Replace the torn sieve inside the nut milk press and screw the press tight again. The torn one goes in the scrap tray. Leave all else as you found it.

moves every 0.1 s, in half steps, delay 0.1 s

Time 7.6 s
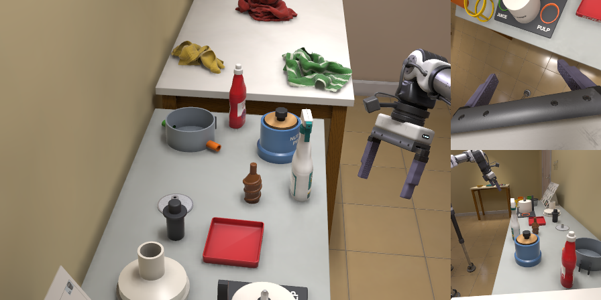C533 R578680501471587460453523585110e619615438

hold
B504498500
B513492500
B525484500
B537477500
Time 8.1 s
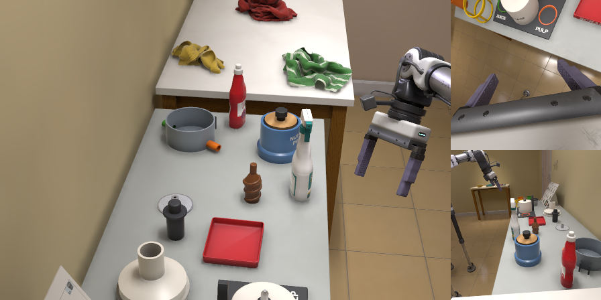C533 R575680503470587461453523585110e617615440

B546472500
B550469500
B550469500
B546472500
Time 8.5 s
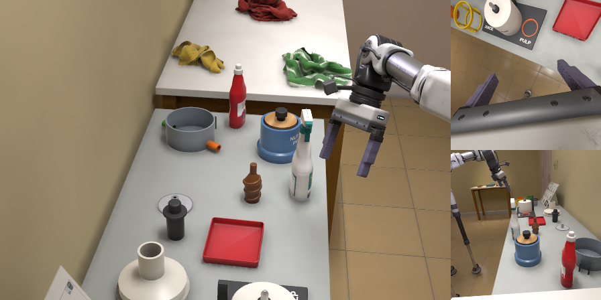C533 R558680520471587460453523585110e602615455

B538476501
B528482501
B516490500
hold
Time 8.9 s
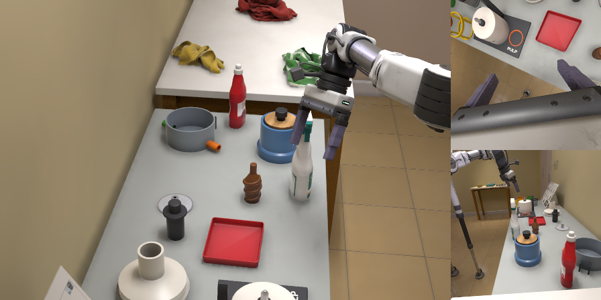C533 R546681533471587460453523585110e588615469

hold
hold
hold
hold
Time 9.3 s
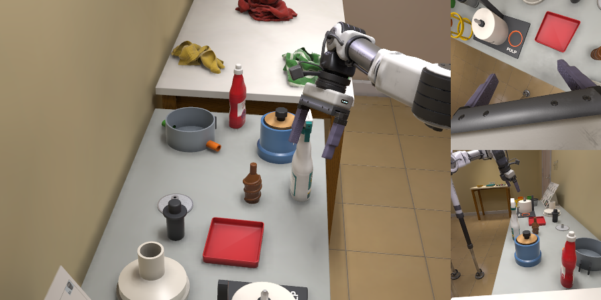C533 R546680533471587460453523585110e587615470

hold
hold
R500500509498508495460
R499500520496520489460
R497500537492538480460
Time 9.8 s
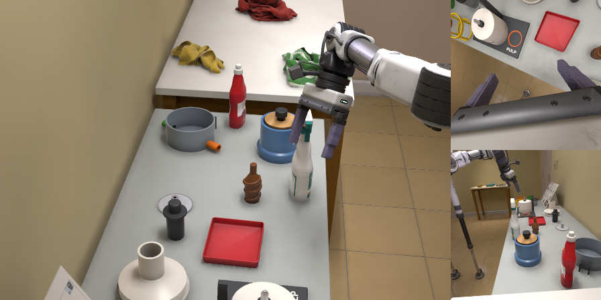C533 R546680534471587461455524586110e586615470

R496502554487554473460
R494502566485568468462
R496502572487576464500
R496500572487578464500
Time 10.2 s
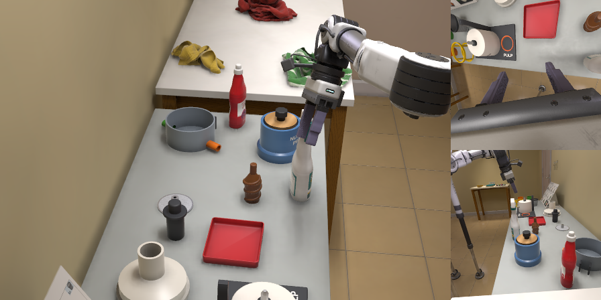C533 R545681544473589463495537593070e579613478

R495500573487578464500e454508551
R495502573487580467500e457514550
R495502573489580468500
R497500574489580468500
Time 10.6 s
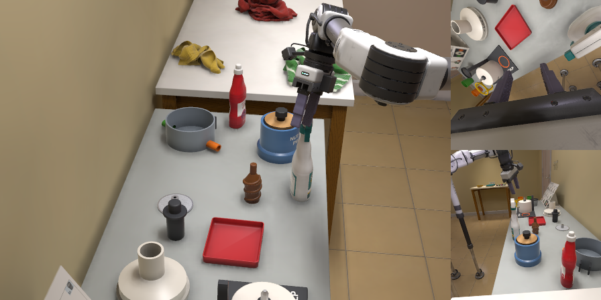C533 R544681560477592469556538573052e569614489

R497502574490582470500
R495502573492582471500
R495502573492582471500
R495500573493584474500
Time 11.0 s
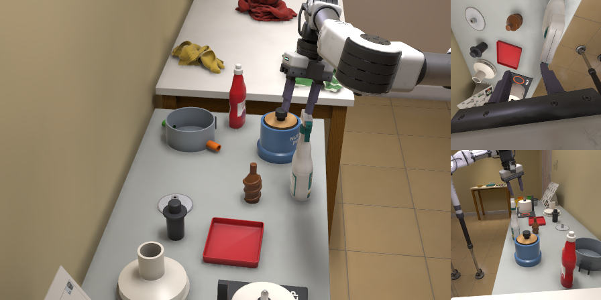C533 R543681576481595475594525523052e561616501

R495500573495584475500
R495500573495584478500e477522555
R495502573495584478500e478524558
R495502573495584478500e480522557
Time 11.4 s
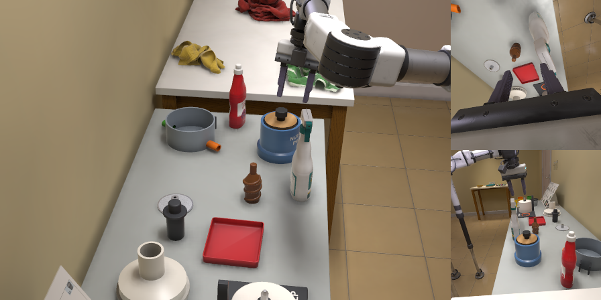C533 R542681592485597480592506462052e556620513

R497502574497584479500
R497504574498586481500
R495506573500586482500
R496514572501586485500
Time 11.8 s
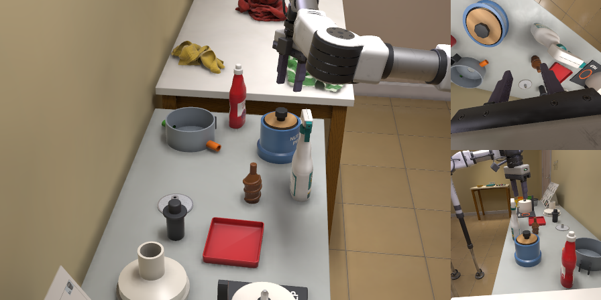C533 R541681608490598486552493415052e552624526

R497522570503586486500
R497534564503586486500
R497544556502588487500
R497554546504588488500
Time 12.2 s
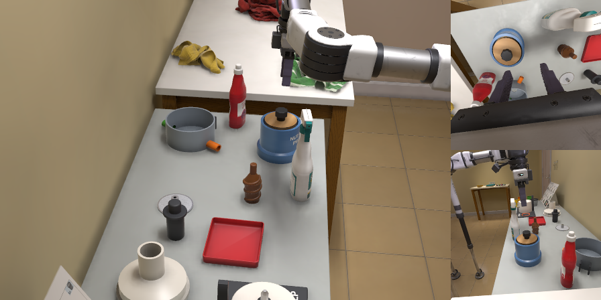C533 R540686623494600492490491401052e550629537

R498562535505586489500
R500564522506580492500
R502556514507570495500
R502540505504552496500
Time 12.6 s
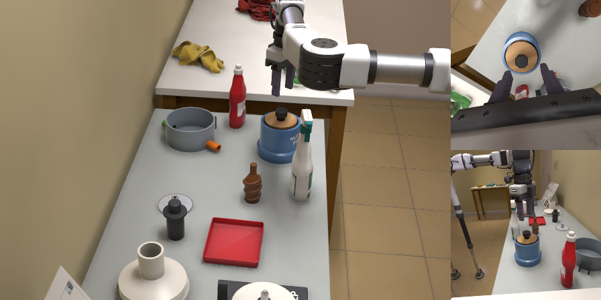C533 R540699631499600497433497426052e550637542

R500526500503532499500
R500512500502516501500
hold
hold
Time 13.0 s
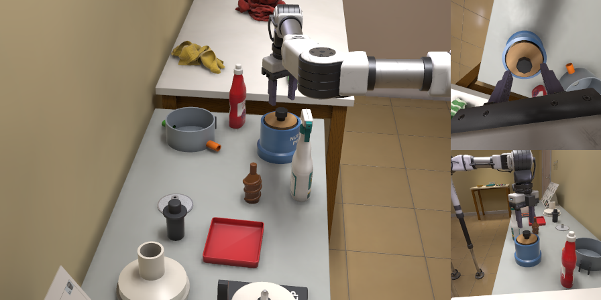C533 R540705632500600500415500447052e550641542

R499508502500504500500e500510504
R500518504500510500500e501514503
R502530505500518500500e502522505
R502538505500524500500e502522510
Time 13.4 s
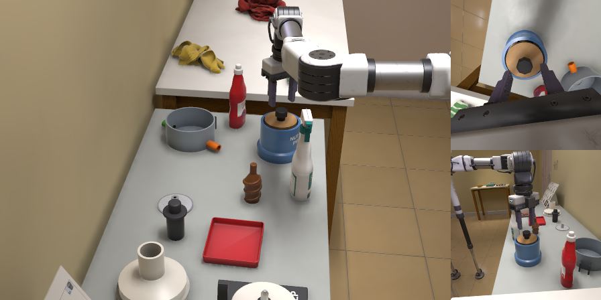C533 R540707632500600500413500451052e550643542

R503544504500524500500e502520505
R501540503500522500500
R499530502500518500500
R500522500500514500500
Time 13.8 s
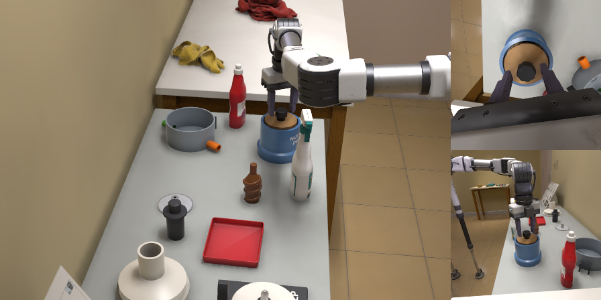C533 R540716633500600500406500466052e550647544

R500512500
R500504500500502500500
hold
hold
hold
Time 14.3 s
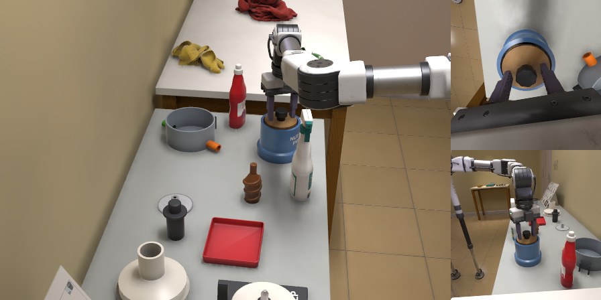C533 R540719633500600500404500473052e551648544

R498500499500500500460
R498500499500500500460
R498500499500500500460
R500500500500500500460
R500500500500500500465
hold
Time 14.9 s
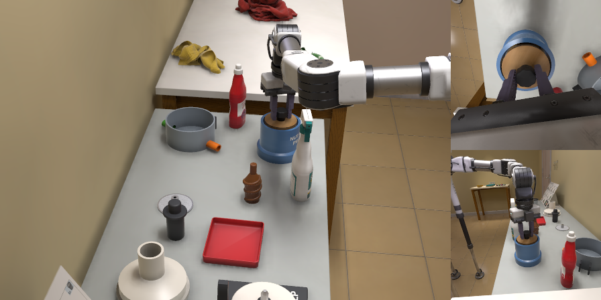C533 R540719633500600500404500473032e551648544

hold
R498500499
R496500498
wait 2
R498506499
R500512500500496500500
R500512500500478500500
R500512500500452500500
R500512500500424500500
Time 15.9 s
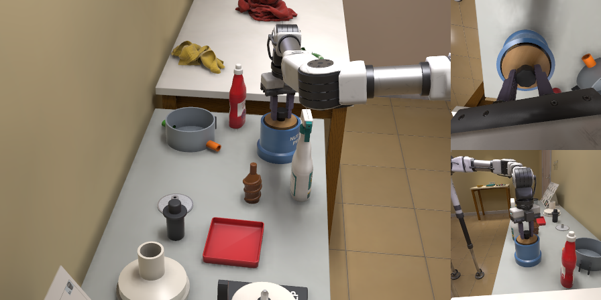C533 R540719633500600500405500467032e551648544

R500512500500402500500
R500510500500392500500e503518495
R500508500499390502500e503516495
R500506500499390502500e503518499
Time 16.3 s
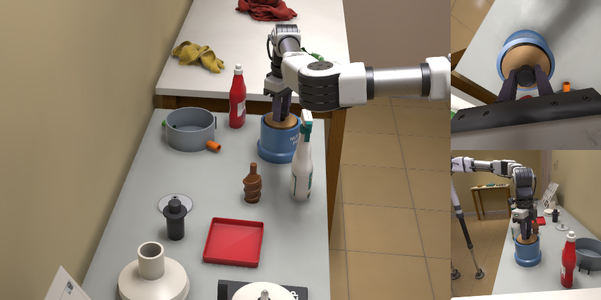C533 R540719633500600500445500416032e551650544

R500504500499390502500
R500502500499390502500
R500500500499390502500
R500500500499392502500
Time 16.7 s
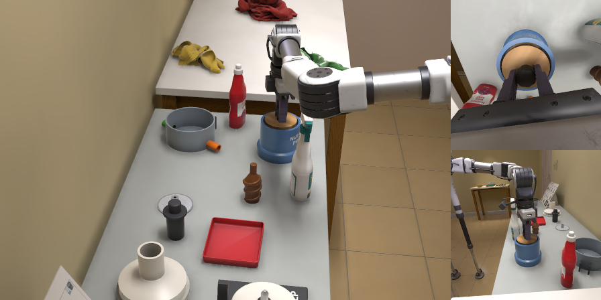C533 R540719633501600500522500403032e551653543

R500498500499392502500
R500498500499392502500
R499498502499392502500
R499498502499392502500e504518506
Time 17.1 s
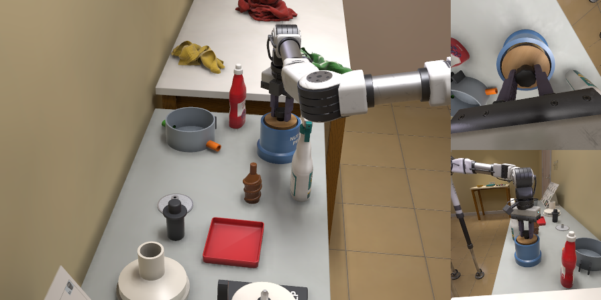C533 R540719633500600500586500449032e552655543

R499498502499392502500
R499498502499392502500
R499498502499392502500
R499498502499392502500
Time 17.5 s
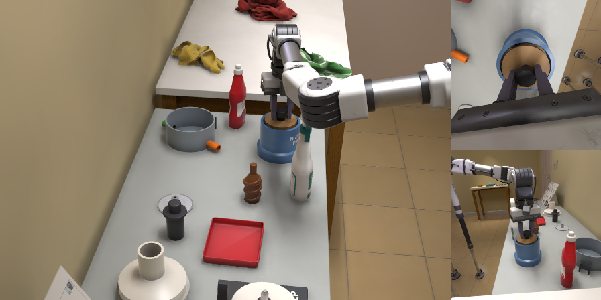C533 R540719633500600500596500526032e552658543

R499498502499392502500e505520503
R499498502499392502500
R499498502499392502500
R499498502499392502500
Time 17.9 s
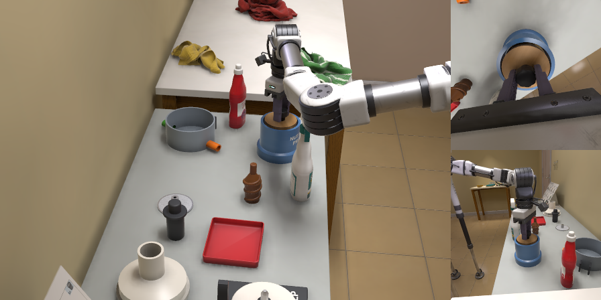C533 R540719633501600500548499588032e553663543

R499498502499392502500
R499498502499392502500e508524506
R498498499497392501500
R498498499497392501500
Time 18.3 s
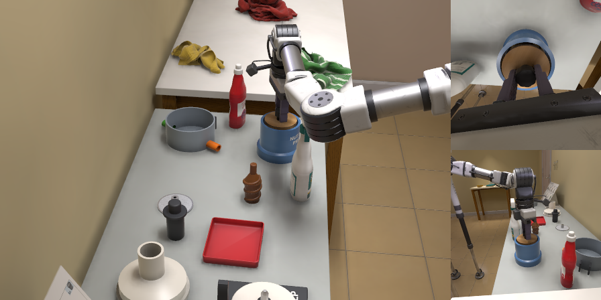C533 R540718633501600501470499595032e555667543

R500498500497392501500
R500498500497392501500
R500498500497400501500
R500498500498436499500
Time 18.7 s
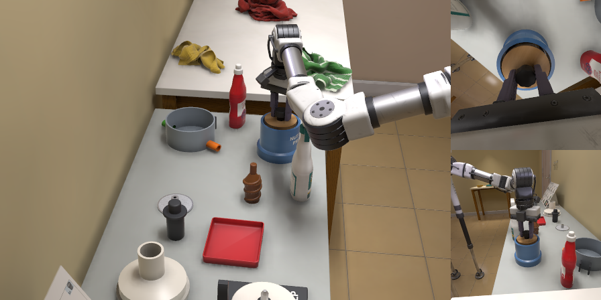C533 R540718633500600501410500545032e557672544

R500498500498476499500
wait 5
R501496498
hold
hold
R500496500498500499511
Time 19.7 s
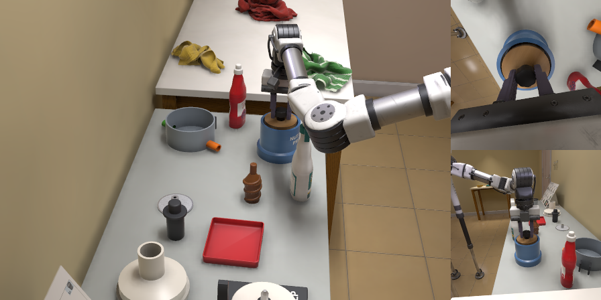C533 R540718633500600500402500517032e557674545

hold
hold
hold
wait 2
R501502498500526500500
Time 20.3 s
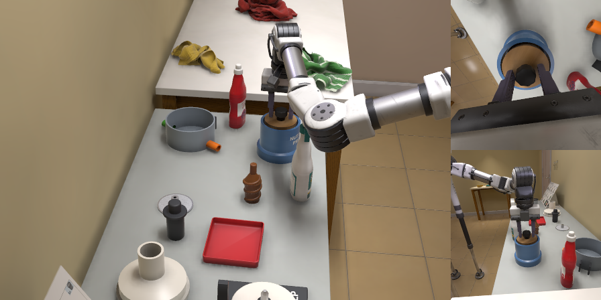C533 R540718633500600500402500517043e557673545

R501500498500570500500
R500500500500600500500e493482496
R500502500501610498500
R500502500501612498500
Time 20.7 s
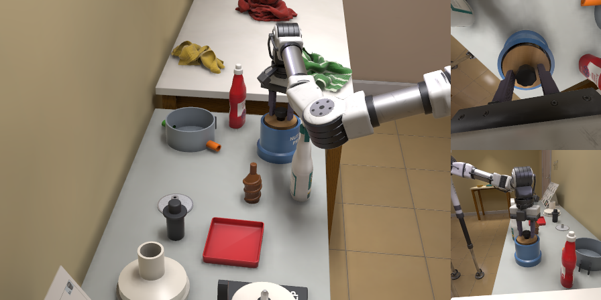C533 R540718633500600500418500558043e556671544

R500500500500612500500
R500498500500612500500
R500500500498612499500
R500500500498612499500e495482497
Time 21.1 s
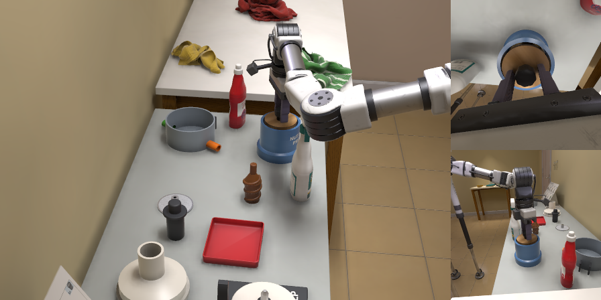C533 R540718633500600500488500599043e554665543

R500500500501612498500
R501500498501612498500
R500500500500612500500
R500500500500612500500
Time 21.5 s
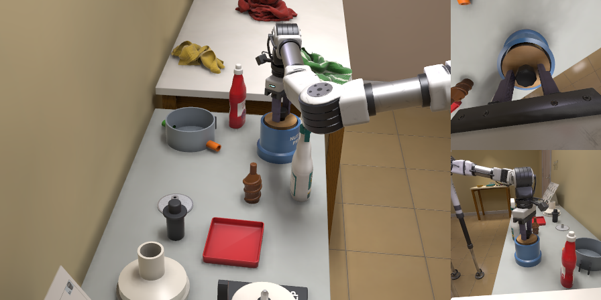C533 R540718633500600500565500576043e553661543

R500500500501610498500e497490501
R500500500501610498500
R500502500500612500500
R500500500500612500500
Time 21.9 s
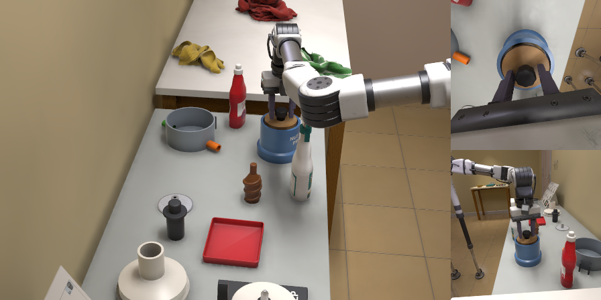C533 R540718633500600500600500503043e552657543

R500498500498612499500
R500500500498612499500e498490504
R500500500501612498500
R500500500501612498500
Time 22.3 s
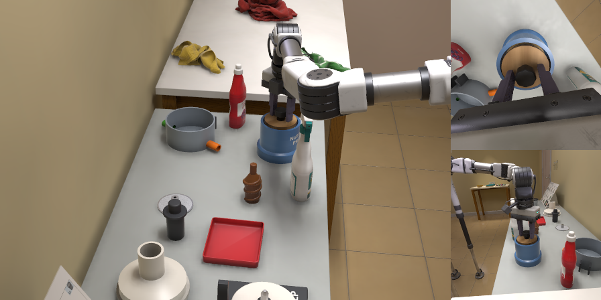C533 R540718633500600500570500428043e551654543

R500500500500612500500
R500502500500612500500
R500500500500612500500e499494502
R500500500498612499500
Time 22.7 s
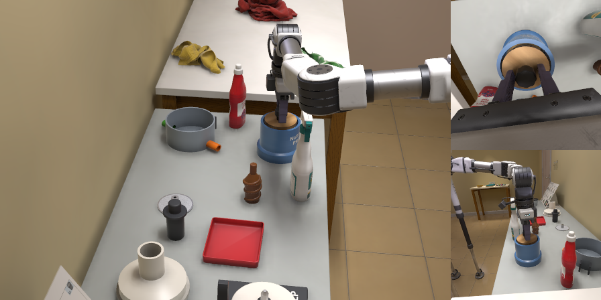C533 R540718633500600500493500400043e551651543

R500500500498612499500
R500500500501612498500
R500500500501612498500
R498500499500586500500
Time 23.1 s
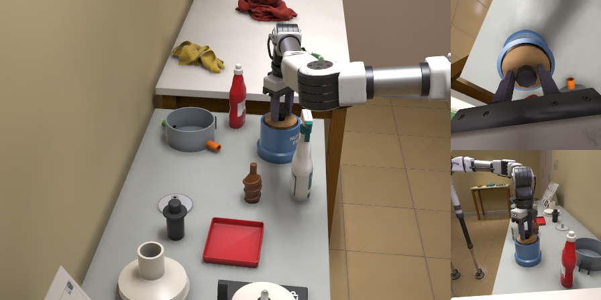C533 R540718633500600500422500438043e551649544

R500500500500542500500
hold
hold
R500500500500500500460
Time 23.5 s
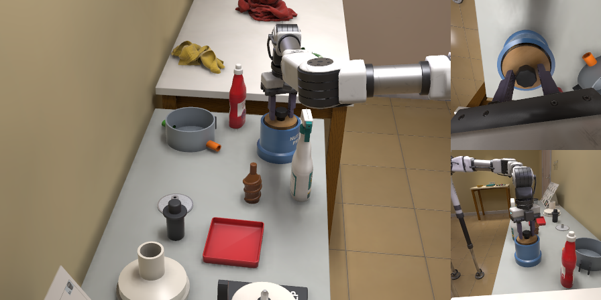C533 R540718633500600500404500473043e550647544

R500500500500500500460
R500500500500500500460
hold
R500500500500500500463
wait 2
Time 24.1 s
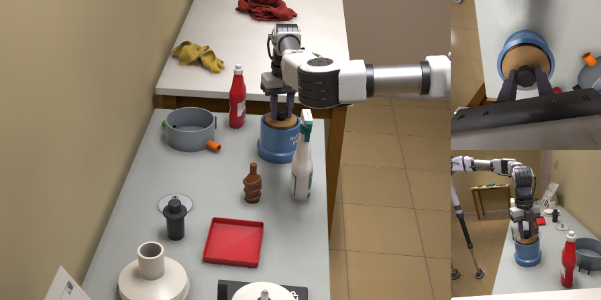C533 R540718633500600500404500473031e550647544

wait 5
R500502500
hold
hold
R500502500500454500500e501510498
R500502500500408500500
R500502500499388502500
R500502500499386502500
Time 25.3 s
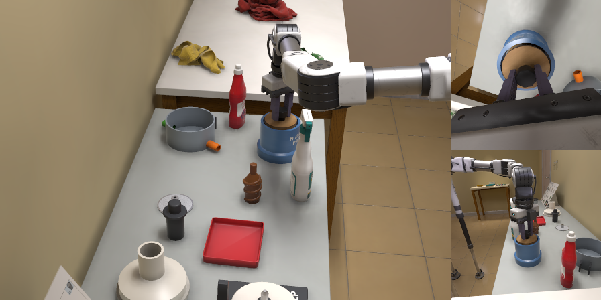C533 R540718633500600500424500435031e551649543

R500502500499388502500e502514501
R500502500499388502500
R500502500499386502500
R500502500499386502500
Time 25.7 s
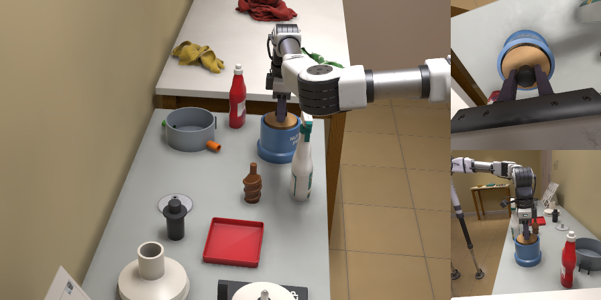C533 R540718633500600501497501400031e551651543

R500502500499388502500
R500502500500388500500e503518504
R500502500500386500500
R501502498500386500500
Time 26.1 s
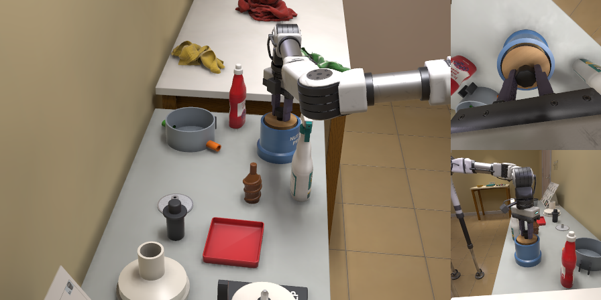C533 R540718633500600500572500430031e551653543

R501502498500388500500
R500502500500388500500
R500502500499386502500e505524503
R500502500499386502500
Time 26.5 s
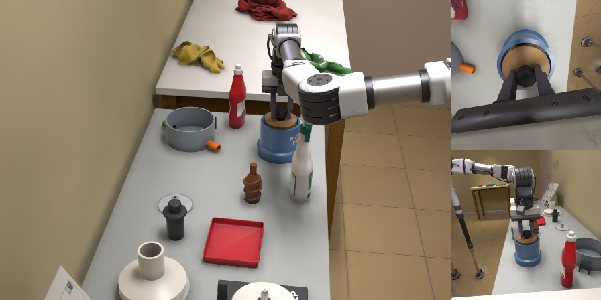C533 R540718633500600500600500506031e552656543

R501502498499388502500
R501502498499388502500
R501502498499388502500
R502502501499388502500
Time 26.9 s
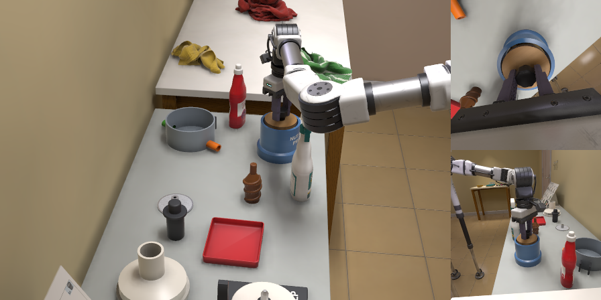C533 R540718633500600501562499578031e553661543

R502500501499386502500
R502500501499386502500
R502500501497388501500e509526504
R502500501498388499500
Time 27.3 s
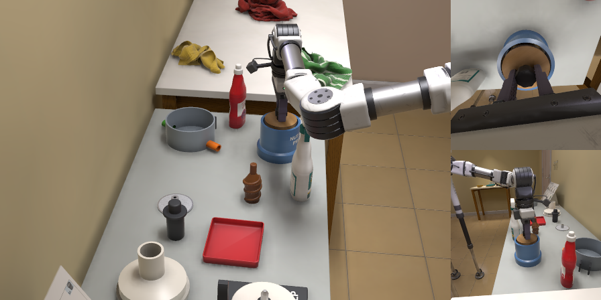C533 R540718633500600501484499599031e554664543

R502500501498388499500
R502500501500388500500
R502500501500386500500
R502500501500394500500
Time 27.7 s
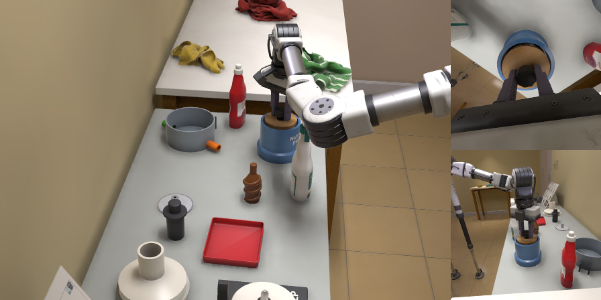C533 R540718633500600500416500555031e556670544

R502500501500434500500
R502500501500476500500
hold
hold
